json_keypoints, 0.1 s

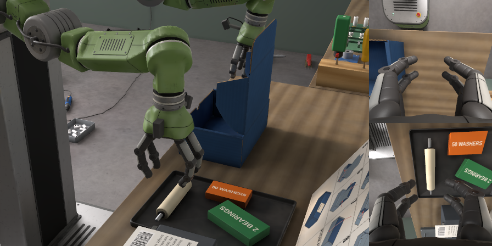R 487 -299 849, 0 1 -100, 100 -4 0, 59, tips 18 -37 147, 18 37 147, -18 37 146, -18 -37 147. L 478 254 859, -17 0 -99, 0 100 0, 53, tips 19 35 147, 18 -34 147, -18 -34 147, -18 34 147. Base. Camera 835 -1090 1409, -33 82 -46, 93 38 1
{"right": {"points": [487.2, -300.1, 968.6, 447.9, -297.8, 848.7, 526.5, -301.0, 848.6], "thumb": [18.5, -37.4, 146.9], "index": [18.4, 37.3, 146.8], "middle": [-18.4, 37.1, 146.4], "ring": [-18.4, -37.0, 146.6]}, "left": {"points": [498.1, 253.5, 977.0, 477.8, 290.1, 858.7, 477.8, 217.1, 858.7], "thumb": [18.6, 34.7, 146.8], "index": [18.4, -34.2, 146.6], "middle": [-18.4, -34.2, 146.7], "ring": [-18.4, 34.1, 146.6]}, "base": [0.0, 0.0, 0.000]}

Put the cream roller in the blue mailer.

{"right": {"points": [488.2, -276.8, 937.3, 453.3, -274.7, 817.3, 523.5, -277.5, 817.4], "thumb": [18.5, -32.5, 146.9], "index": [18.4, 32.5, 146.8], "middle": [-18.4, 32.2, 146.4], "ring": [-18.4, -32.1, 146.6]}, "left": {"points": [498.5, 253.8, 976.7, 478.3, 290.3, 858.4, 478.4, 217.1, 858.5], "thumb": [18.6, 34.6, 146.8], "index": [18.4, -34.6, 146.7], "middle": [-18.4, -34.6, 146.8], "ring": [-18.4, 34.5, 146.6]}, "base": [-0.1, 0.1, 0.000]}
